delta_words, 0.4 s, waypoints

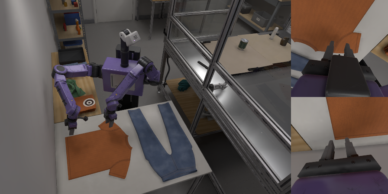R -433 1235 872, -22 97 -9, 40 0 -92, 36. L -174 1226 945, -13 99 -11, -63 0 77, 36. Base. Camera 1329, 5 70 71, 100 -7 0

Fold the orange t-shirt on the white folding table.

R left 33 down 18 near 12 tipnear 1 cw 5 tipleft 1 L left 50 down 27 away 58 cw 5 B500500500
